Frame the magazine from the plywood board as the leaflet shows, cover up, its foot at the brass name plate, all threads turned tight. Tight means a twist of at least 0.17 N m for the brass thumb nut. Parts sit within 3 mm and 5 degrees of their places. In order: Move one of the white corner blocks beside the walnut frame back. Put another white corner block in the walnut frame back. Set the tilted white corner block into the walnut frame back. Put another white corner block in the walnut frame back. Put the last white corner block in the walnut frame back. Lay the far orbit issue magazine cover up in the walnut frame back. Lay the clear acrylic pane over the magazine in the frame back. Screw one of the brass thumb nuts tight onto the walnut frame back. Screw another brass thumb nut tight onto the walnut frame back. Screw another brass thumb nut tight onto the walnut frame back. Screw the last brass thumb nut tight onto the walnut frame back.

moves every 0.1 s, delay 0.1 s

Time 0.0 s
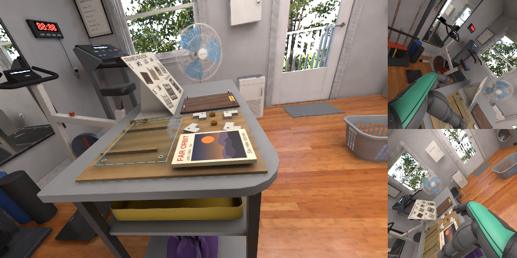C528 R554490283419527551557518580096t515488623i521606624m504606625r487607622l472604602e621541208 L418493300549523584587484454096t515512623i521394624m504394625r487393622l472396602e373539207 E520503

hold
R500497499 L500497499
R499492498e499493497 L499492498e500491493
R499485497501500500500e498486493 L499486497501500500500e500482487
R499478496e498478488 L499480496e499474484
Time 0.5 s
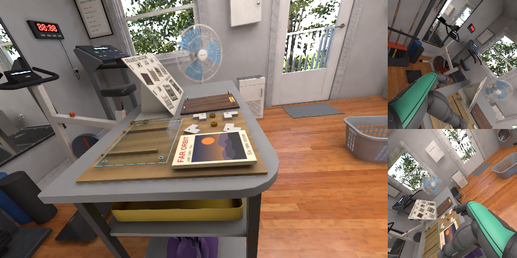C527 R554490284419527551557518580096t515488623i521606624m504606625r487607622l472604602e621542209 L419493301549523584587484453096t515512623i521394624m504394625r487393622l472396602e373540207 E520503

R499476496e497475489 L499477496e498469488
R500473499e496473493 L499473498e497466491
R500474500500500499500e496474495 L500473500e496467493
R500479500e496478493 L500479500500500499500e496471494
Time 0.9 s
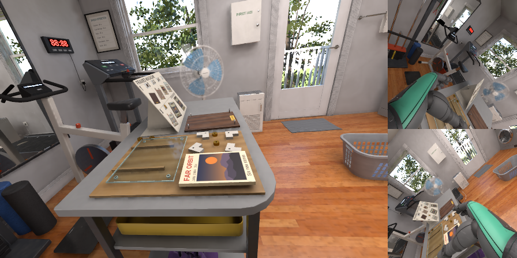C523 R557492289419527552557517580096t515488623i521606624m504606625r487607622l472604602e621544211 L421496308550522584587485453096t515512623i521394624m504394625r487393622l472396602e374538210 E520503

R500480500e497478489 L500480500e496472492
R500479500e497476489 L500479499e496471493
R500480499e497477490 L500480499e496471494
R500479500e496477492 L500479500e496471495
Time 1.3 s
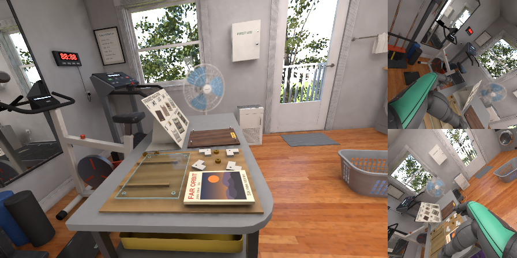C520 R559496295420527553558516580096t515488623i521606624m504606625r487607622l472604602e622548214 L423500314551521584586484452096t515512623i521394624m504394625r487393622l472396602e375541215 E520503

R500480501e497477491 L500480501e496471494
R500481501e497478491 L500481500e496472495
R500480500e497478492 L501480500e496472496
R500479500e497478493 L501479500e496472497
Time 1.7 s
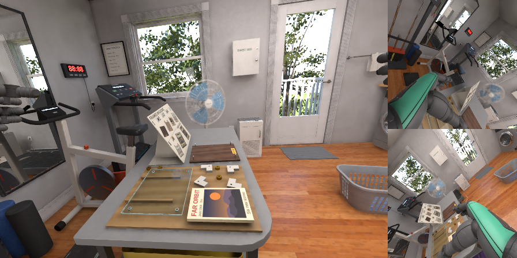C517 R561500301420527553558516580096t515488623i521606624m504606625r487607622l472604602e622551216 L426504320551521583586484452096t515512623i521394624m504394625r487393622l472396602e375541220 E520503

R501482500e497479493 L500481500e496474497
R501481501e497479494 L500481501e496474498
R500482501e497479494 L500482501e496474497
R500482501e497479494 L500482500e496474498
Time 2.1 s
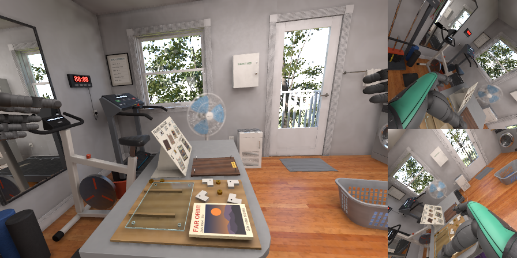C515 R563503306420527553559517579096t515488623i521606624m504606625r487607622l472604602e623553218 L428506326551522583586484451096t515512623i521394624m504394625r487393622l472396602e375541225 E520503

R500480501e497478494 L500480500e496472499
R501477501e496475495 L501477501e496469500
R501478501499500501500e497475495 L501477501499500501500e497468499
R501482501e497478495 L500481501e497473499
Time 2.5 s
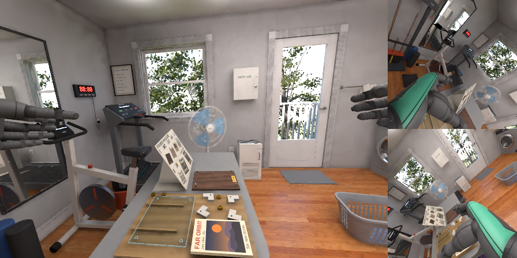C512 R566506312420527554559517579096t515488623i521606624m504606625r487607622l472604602e623555221 L431510333551522583586484451096t515512623i521394624m504394625r487393622l472396602e376542230 E520503

R501486502e497481493 L501486502e497476497
R500490502e498485493 L501490502e498479495
L500496501e499488496
R501501501 Le500497499
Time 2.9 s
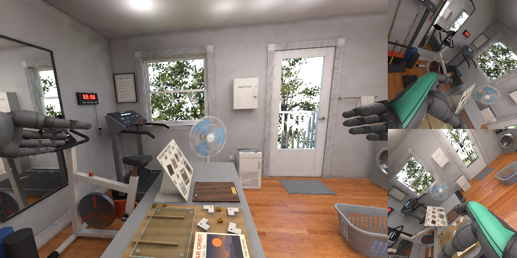C510 R567510317420527553559518579096t515488623i521606624m504606625r487607622l472604602e624556223 L432514337551523583586484451096t515512623i521394624m504394625r487393622l472396602e376540233 E520503

R501500501
hold
L500498500
hold
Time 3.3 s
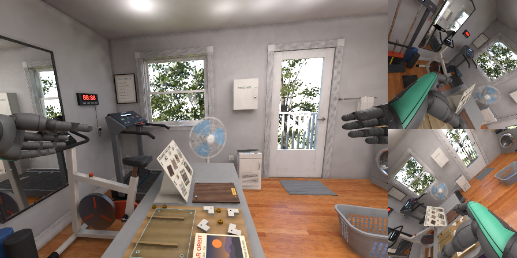C510 R567511317420527554559518579096t515488623i521606624m504606625r487607622l472604602e624556222 L432514338551523583586484451096t515512623i521394624m504394625r487393622l472396602e376539233 E520503

L501499501
L503499505500502503500
L506498510501504507500
L510497517502506511500
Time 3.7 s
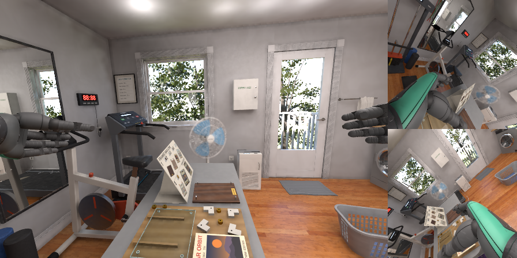C510 R567511317420527554559518579096t515488623i521606624m504606625r487607622l472604602e624556222 L433514339552524582585487450096t515512623i521394624m504394625r487393622l472396602e376539234 E520503

L515498523503508514500e499498529
L519500529503510518500e500500538
L523503535504511521500e501502543
L526508539505511523500e504506548
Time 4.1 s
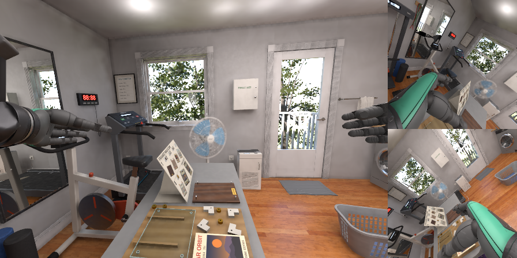C510 R567511317420527554559518579096t515488623i521606624m504606625r487607622l472604602e624556222 L440514349555534576579507439096t515512623i521394624m504394625r487393622l472396602e376538245 E520503

L530514543505512525500e507510551
L533521545505512526500
L535529547506512527500
L536537546506511527500
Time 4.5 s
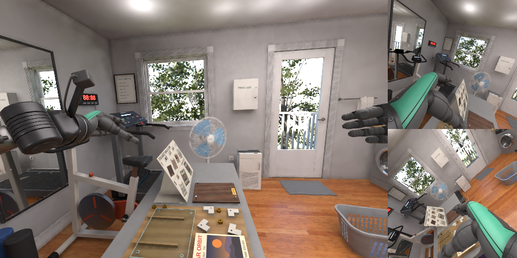C510 R567511317420527554559518579096t515488623i521606624m504606625r487607622l472604602e624556222 L452522367553549569560536429096t515512623i521394624m504394625r487393622l472396602e378542266 E520503

L537546544506510528500e523534546
L537553541506510527500e527540541
L537559536506509527500e530545534
L535562530505507526500e531546527
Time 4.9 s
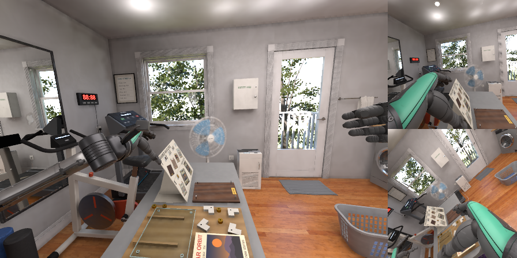C510 R567511317420527554559518579096t515488623i521606624m504606625r487607622l472604602e624556222 L467542385541563566529559425096t515512623i521394624m504394625r487393622l472396602e388555285 E520503

L533564523504506524500e532545520
L531564517503506523500e531545513
L528559512503505521500e529541507
L525554507502505518500e526536502
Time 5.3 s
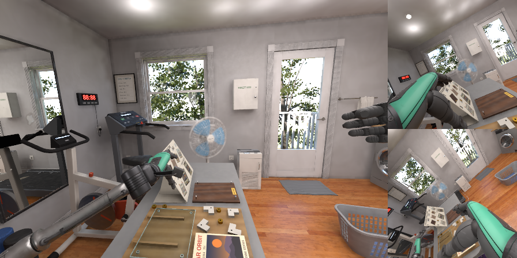C510 R567511317420527554559518579096t515488623i521606624m504606625r487607622l472604602e624556222 L479569394523572566500568426096t515512623i521394624m504394625r487393622l472396602e400574294 E520503

L521547502502504515500e523530499
L517537500502503513500e518524497
L512528499501502510500e514517498
L507516499500501505500e508511498
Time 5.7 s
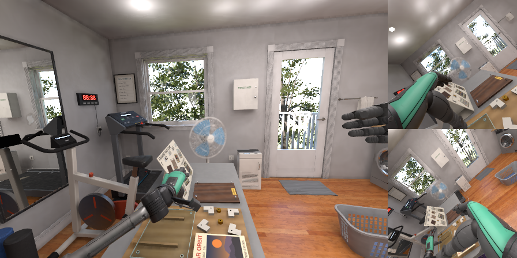C510 R567511317420527554559518579096t515488623i521606624m504606625r487607622l472604602e624556222 L487587395511574566481567428096t515512623i521394624m504394625r487393622l472396602e410587295 E520503

L503507499
L501501499500500500500
hold
L500499500
hold
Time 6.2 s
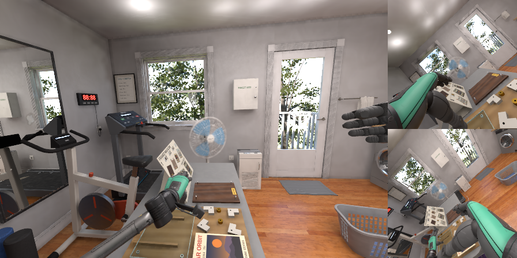C510 R567511317420527554559518579096t515488623i521606624m504606625r487607622l472604602e624556222 L488590395509574566479566428096t515512623i521394624m504394625r487393622l472396602e412589294 E520503

L500499500e505508497
Le513519492
Le520526489
L500499500e523527488
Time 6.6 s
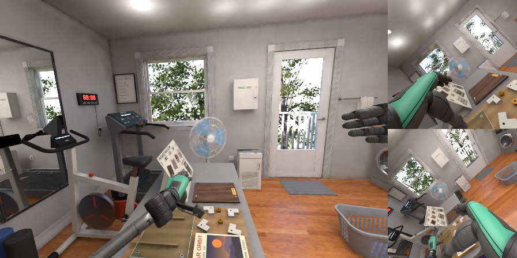C510 R567511317420527554559518579096t515488623i521606624m504606625r487607622l472604602e624556222 L488590395509575566479566428096t515512623i521394624m504394625r487393622l472396602e415593293 E520503

Le526526488
L499499501e527524488
Le519516491
hold
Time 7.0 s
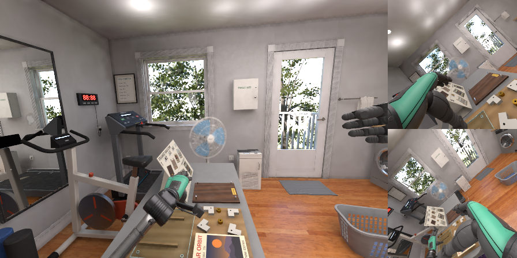C510 R567511317420527554559518579096t515488623i521606624m504606625r487607622l472604602e624556222 L488590395510575566479566428096t515512623i521394624m504394625r487393622l472396602e425603288 E520503

hold
L500499499501500500500
hold
hold
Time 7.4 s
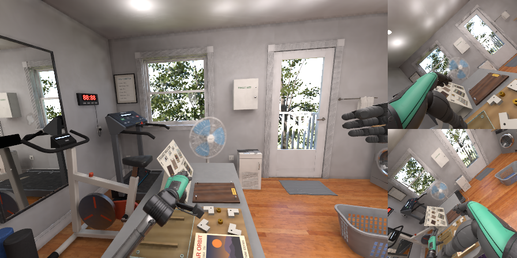C510 R567511317420527554559518579096t515488623i521606624m504606625r487607622l472604602e624556222 L488590395509574566479567429096t515512623i521394624m504394625r487393622l472396602e427605287 E520503

R498500500499500502500
R494499502499498507500
R489497503499496515500e499504502
R486495505497494524500e499506502
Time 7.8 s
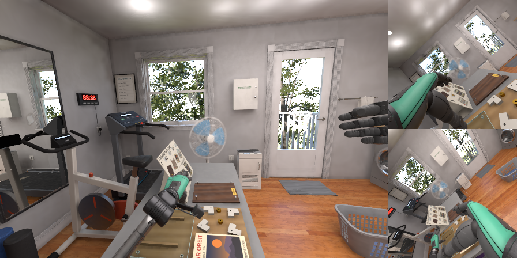C510 R566510318417522552556522580096t515488623i521606624m504606625r487607622l472604602e624556223 L488590395509574566479567429096t515512623i521394624m504394625r487393622l472396602e427605287 E520503

R483492506495492532500e499507502
R483489507493491540500e498510504
R486485508491490548500e497512504
R493483511487489556500e497515504
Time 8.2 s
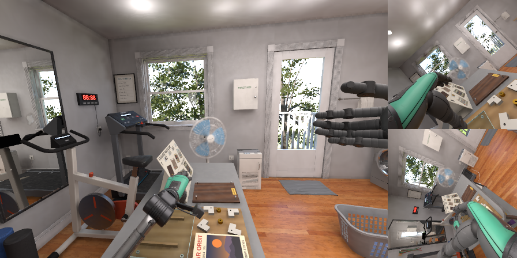C510 R559505320411483542529551581096t515488623i521606624m504606625r487607622l472604602e623559224 L488590395509574566479567429096t515512623i521394624m504394625r487393622l472396602e427605287 E520503

R503483514483489563500e496516503
R516486519480488569500e495518503
R529491524477488573500e495519502
R542503530475488577500e494521502
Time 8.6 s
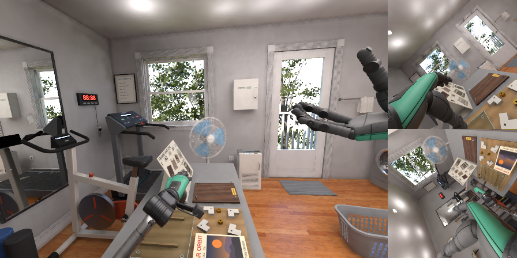C510 R563496326449425542458565564096t515488623i521606624m504606625r487607622l472604602e621566226 L488590395509574566479567429096t515512623i521394624m504394625r487393622l472396602e427605287 E520503

R552518535474489580500 L500500500
R560535538474490581500
R562554538475492581500
R560571535476495579500e492521498
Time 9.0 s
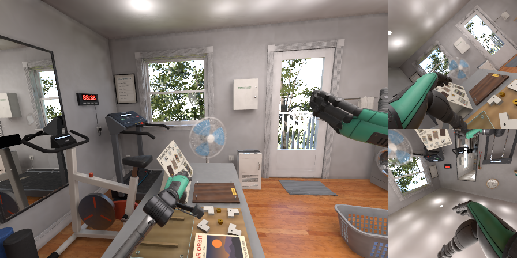C510 R588506342528435571407501538096t515488623i521606624m504606625r487607622l472604602e619574227 L488590395509574566479567429096t515512623i521394624m504394625r487393622l472396602e427605287 E520503

R553584529478499576500e493518497
R545591521480503572500e493517497
R535595513482507566500e492517497
R525592505484510559500e493515497
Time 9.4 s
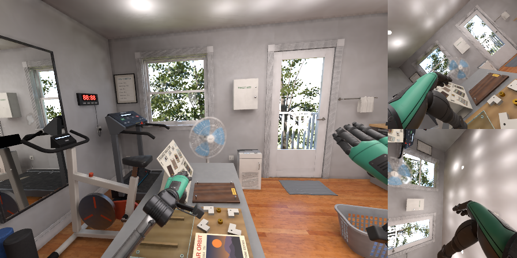C510 R610543354559512580448429548096t515488623i521606624m504606625r487607622l472604602e615582226 L488590395509574566479567429096t515512623i521394624m504394625r487393622l472396602e427605287 E520503

R517586499486511551500e493513497
R510575494488512542500e494511497
R505560492490511533500e495508498
R502545492492509524500e497506499
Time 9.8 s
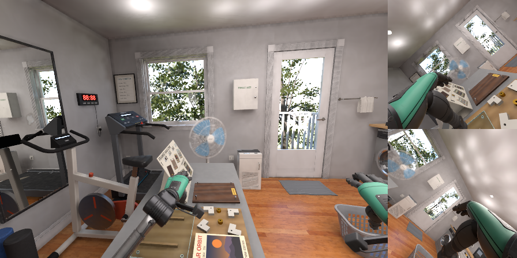C510 R616582352541566563514427567096t515488623i521606624m504606625r487607622l472604602e612588224 L488590395509574566479567429096t515512623i521394624m504394625r487393622l472396602e427605287 E520503

R500530494495506515500e498504499
R499514497497503507500
hold
hold
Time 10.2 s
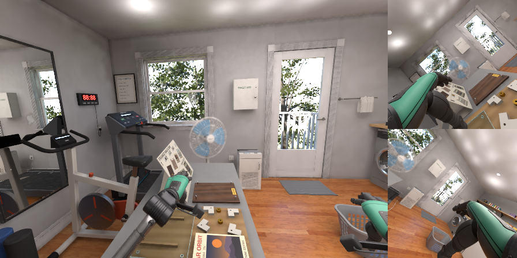C510 R615590350534574558528433569096t515488623i521606624m504606625r487607622l472604602e611589224 L488590395509574566479567429096t515512623i521394624m504394625r487393622l472396602e427605287 E520503

R500499500
hold
Re495506501
Re487517502
Re480525504
